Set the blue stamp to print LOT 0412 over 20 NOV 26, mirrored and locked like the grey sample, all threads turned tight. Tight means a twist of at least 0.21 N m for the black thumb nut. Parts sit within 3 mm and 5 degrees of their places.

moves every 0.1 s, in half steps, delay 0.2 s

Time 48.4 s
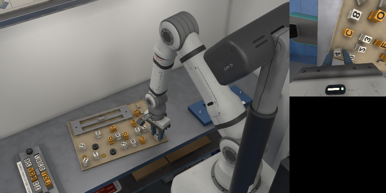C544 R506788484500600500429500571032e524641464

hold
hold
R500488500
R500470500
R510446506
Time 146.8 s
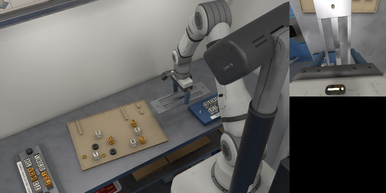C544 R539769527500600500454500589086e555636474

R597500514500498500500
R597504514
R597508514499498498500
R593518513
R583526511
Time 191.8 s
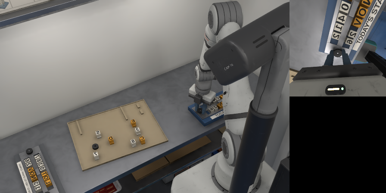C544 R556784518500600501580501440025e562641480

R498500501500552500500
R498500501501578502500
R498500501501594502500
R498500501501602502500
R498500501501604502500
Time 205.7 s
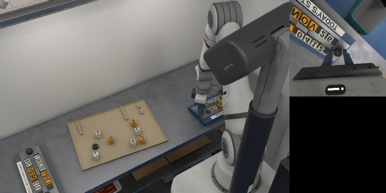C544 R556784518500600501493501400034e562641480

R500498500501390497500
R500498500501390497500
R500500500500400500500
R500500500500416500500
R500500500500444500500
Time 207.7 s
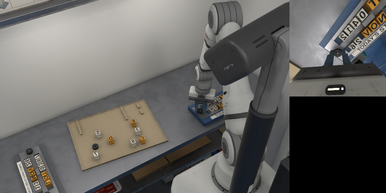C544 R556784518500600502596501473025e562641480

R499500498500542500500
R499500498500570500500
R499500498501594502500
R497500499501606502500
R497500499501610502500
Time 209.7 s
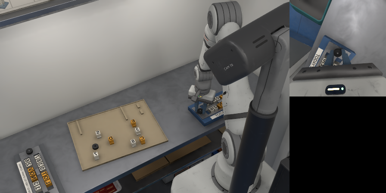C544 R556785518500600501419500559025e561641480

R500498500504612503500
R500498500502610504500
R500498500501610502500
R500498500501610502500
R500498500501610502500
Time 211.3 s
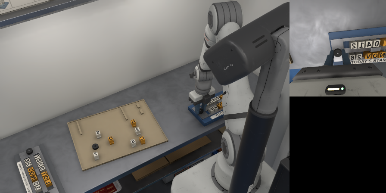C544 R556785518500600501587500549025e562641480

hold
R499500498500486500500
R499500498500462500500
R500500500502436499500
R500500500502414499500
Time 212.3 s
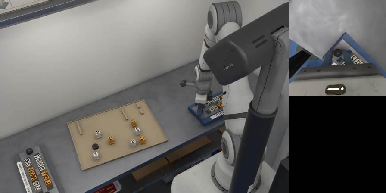C544 R556785518500600502503498600034e562641480

R500500500499398498500
R500500500500398500500
R500500500500398500500
R500500500501398497500
R500500500501396497500
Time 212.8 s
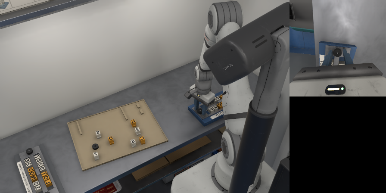C544 R556784518499600502420499560034e562641480

R500500500500396500500
R502498499500398500500
R500498500499398498500
R500500500501398497500
R500500500501398497500
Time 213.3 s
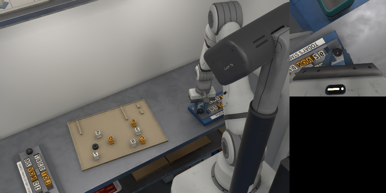C544 R556784518500600502405500468034e562641480

R500500500499398498500
R500500500500398500500
R500500500500398500500
R502498499499398498500
R500498500501398497500
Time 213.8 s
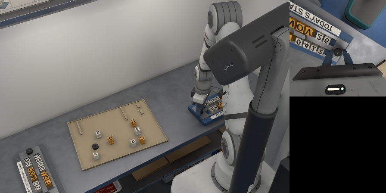C544 R556784518499600502472501404034e562641480

R499500498502406499500
R499500498500422500500
R500500500500448500500
R500500500500478500500
hold
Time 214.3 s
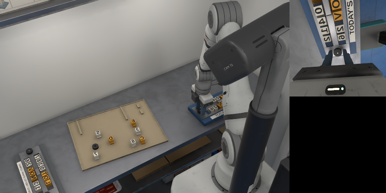C544 R556784518499600502547502412034e562641480

hold
R500500500500500500466
hold
hold
hold
hold
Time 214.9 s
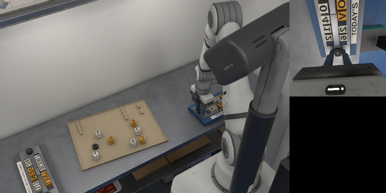C544 R556784518499600502549502413026e562641480

hold
R501498502500514500500
R501498502500540500500
R500498500500566500500
R500498500500588500500
R500498500501600502500
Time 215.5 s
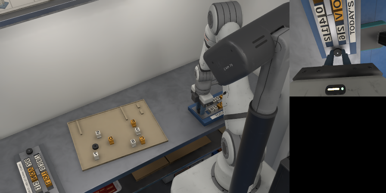C544 R556785518500600502530502405025e562641480

R500498500501602502500
R500498500501602502500
R500498500501604502500
R500498500502604504500
R500498500502604504500
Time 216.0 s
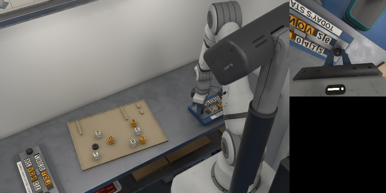C544 R556785518500600501450501413025e561641480

R499498498501604502500
R499498498501604502500
R499498498501604502500
R499498498501604502500
R499498498502604504500
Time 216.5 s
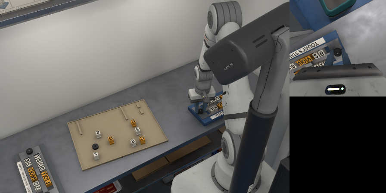C544 R556785518500600502400500493025e561641480

R499498498502604504500
R497498499502594504500
R497498499502578504500
R497498499502560504500
R497498499502544504500
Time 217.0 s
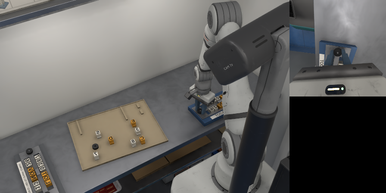C544 R556785518501600501442499582025e561641480

R497498499502538504500
R497498499502544504500
R497498499501550502500
R497498499501552502500
R497498499501548502500
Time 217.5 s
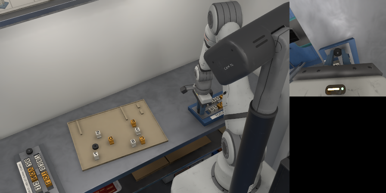C544 R556785518500600501483499598025e562641480

R497498499501542502500
R497498499501530502500
hold
hold
hold
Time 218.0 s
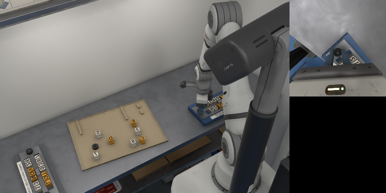C544 R556785518500600501516499599025e562641480

hold
hold
R498498501501504502512
hold
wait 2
R500490500500500500500
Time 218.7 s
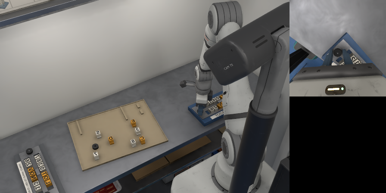C544 R556784518500600502518498598037e562641480

R499472498500498500500
R483458493500482500500
R454450482500460500500
R427456473499442498500
R414470468499430498500
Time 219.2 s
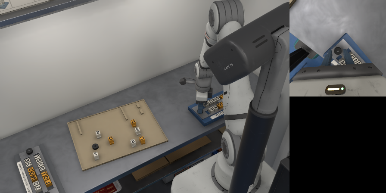C544 R553778517499600502508498600037e560635474

R411484467498426501500
R416492467498424501500
R419496470498424501500
R422498471498426501500
R426498471500426500500
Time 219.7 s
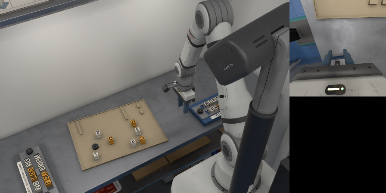C544 R533772509499600501450499587037e549632467

R429498472500426500500
R430500474498426501500
R430500474498424501500
R433500475500424500500
R433500475500426500500
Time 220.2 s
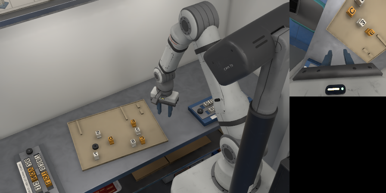C544 R511772501500600500404500527037e535633462

R433500475498426501500
R433500475498424501500
R433500475500424500500
R433500475501426502500
R433500475501426502500
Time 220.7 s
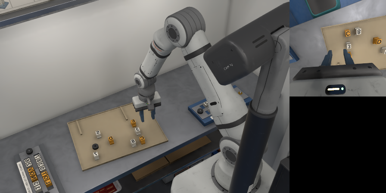C544 R492772494500600500410500456037e525635457

R433498475500426500500
R432500473500424500500
R427500473500424500500
R425500472500426500500
R425502472498426501500
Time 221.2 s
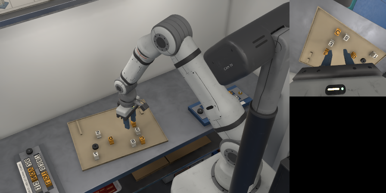C544 R473772487500600500461500408037e515639452

R421504469498426501500
R417508469500424500500
R414516468501426502500
R414526468501432502500
R430534474500444500500
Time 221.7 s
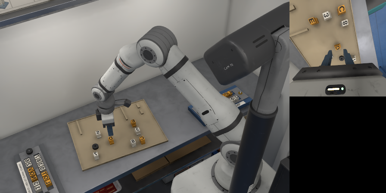C544 R451773478500600500530500405037e503647447

R456538483498460501500
R480534492499476503500
R495524498
R499512498500498500500
hold
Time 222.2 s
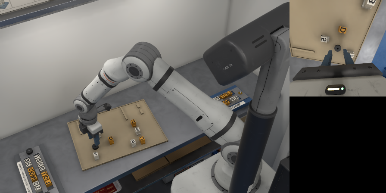C544 R438782473499600500565500424037e495656446

hold
hold
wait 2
R500510500
R500522500
R501528502
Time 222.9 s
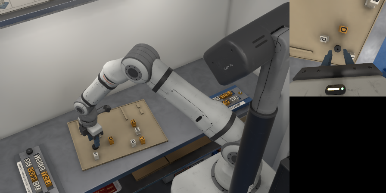C544 R438783473499600500565500424037e494657446

R501528502
R502524499501502502500
R500516500
R500506500500500500500
R500502500
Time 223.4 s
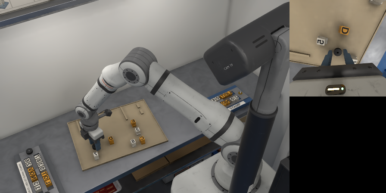C544 R438790473499600500564501423037e492661447

hold
hold
R500500500500500500463
hold
hold
hold
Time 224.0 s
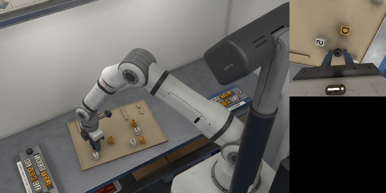C544 R438791474499600500565500424034e492662447

hold
hold
R502496499
R502480499
R503462501
R512438506
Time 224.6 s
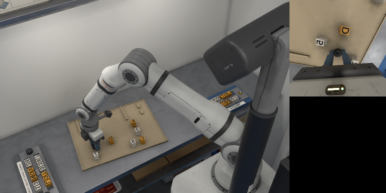C544 R438790473499600500565500424027e493661447

R531424514
R564434527500498500500
R591456538500496500500
R605474548499496498500
R607486549499496498500
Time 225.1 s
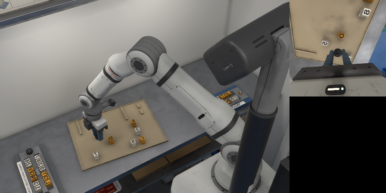C544 R448775478499600500565501424027e505646448

R607494549
R609496548500496500500
R609498548
R609500548501496497500
R609500548501496497500
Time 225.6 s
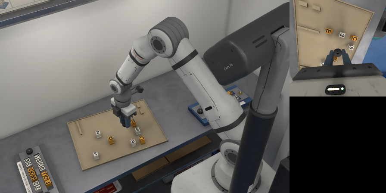C544 R477772491498600500568501427027e520638456

R609500548499496498500
R610498550500496500500
R610498550502494499500
R609500548
R609500548499496498500
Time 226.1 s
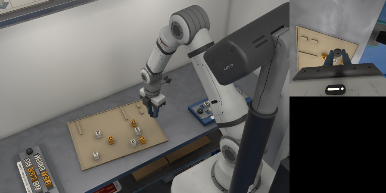C544 R507772504499600500571501429027e537634464

R607500549499494498500
R607500549502494499500
R609500548502496499500
R610498550500496500500
R610500550500496500500
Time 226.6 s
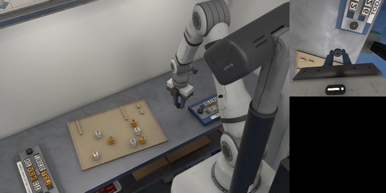C544 R537772517499600500574501433027e554634472

R609500548501496497500
R609500548501496497500
R607498549500496500500
R609500548500496500500
R609502548
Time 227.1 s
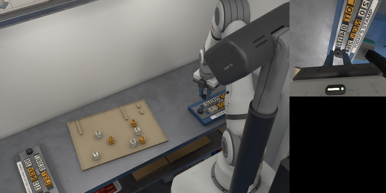C544 R567772530499600500577501436027e571638478

R607504549501496497500
R607508549
R601514545500498500500
R590522539500498500500
R562528528
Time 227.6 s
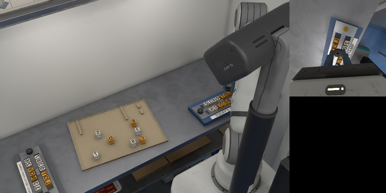C544 R597773544500600500579500438027e588646484

R534532515
R513526505
R503516501
R500508500
hold
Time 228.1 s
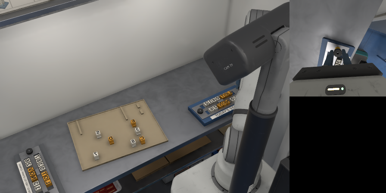C544 R609780549500600500579500439027e593654488

hold
hold
hold
R500498500500498500500
hold
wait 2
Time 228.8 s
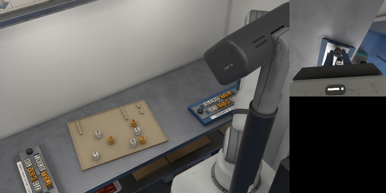C544 R609781549500600500580500440027e593654488

R500504500
R500508500502500499500
R500508500
R499508498
R499508498
R500508500
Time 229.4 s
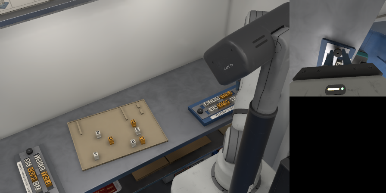C544 R609783549500600501580500439027e593655489

R500506500
R500504500
R500502500
hold
hold
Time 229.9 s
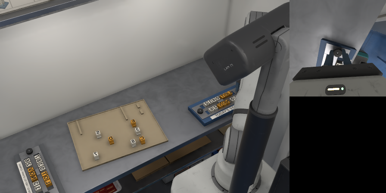C544 R609784549500600501580500440027e593656489

R500502500500528500500
R500502500500560500500
R500502500500584500500
R500502500500602500500
R499502498500610500500
R499502498501612502500
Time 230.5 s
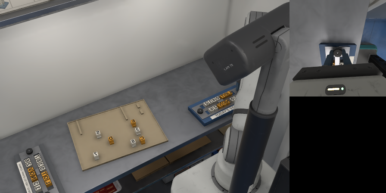C544 R609784549500600501543500410027e593656489

R499502498503612501500
R499502498502612499500
R499502498500612500500
R499502498500612500500
R499502498502612499500
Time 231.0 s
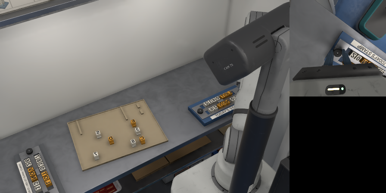C544 R609784549500600501443501417027e594656489

R497502499502612499500
R497502499500612500500
R497502499500610500500
R497502499502610499500
R498502501502612499500
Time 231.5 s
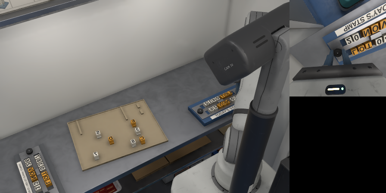C544 R609784549500600501400500508027e593656489

R498502501500612500500
R498502501500612500500
R498502501501612502500
R498502501501610502500
R498502501500610500500
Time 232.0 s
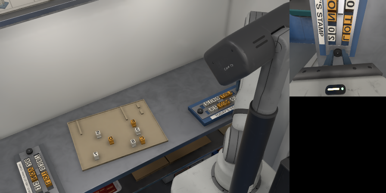C544 R609784549500600501456500590027e593656489

R498502501502612499500
R498502501502612499500
R498502501503610501500
R500502500503610501500
R500502500502608499500
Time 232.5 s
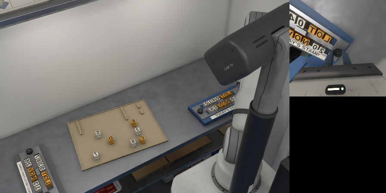C544 R609784549500600500555500583027e593656489

R500500500502594499500
R500500500502572499500
R500500500502540499500
R500500500502514499500
hold
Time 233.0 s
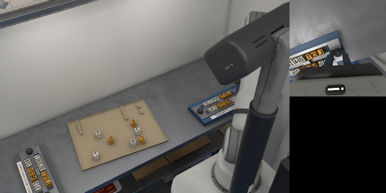C544 R609784549500600501599500516027e594656489

hold
R500500500500500500510
R500500500499500498507
hold
hold
R500502500
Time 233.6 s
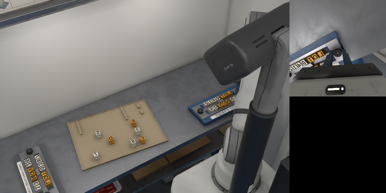C544 R609784549500600501599500513037e593656489

hold
R499502498500484500500
R499500498500458500500
R500500500500430500500
R500500500500406500500
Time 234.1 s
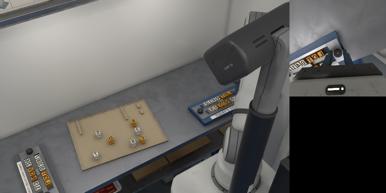C544 R609785549500600501598500518034e593656489

R500500500500394500500
R500500500500390500500
R500500500500390500500
R500500500498390501500
R500498500498388501500
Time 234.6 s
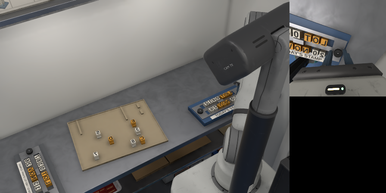C544 R608785549500600501542499591034e593656489

R500498500500388500500
R500500500500390500500
R500500500500390500500
R500500500500388500500
R502500499499388498500
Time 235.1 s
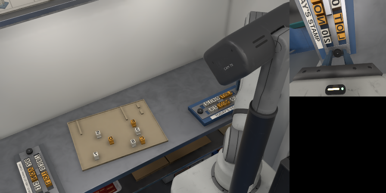C544 R608784549500600501451499587034e593656489

R502500499499390498500
R500500500500390500500
R500500500500388500500
R500498500500388500500
R500498500499390498500
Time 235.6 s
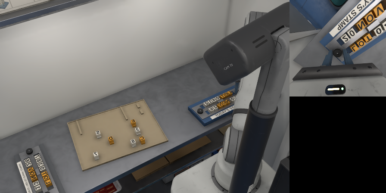C544 R609785549500600501400500491034e594656489

R500500500499390498500
R499500498500388500500
R500500500498388501500
R500500500500390500500
R500500500500390500500
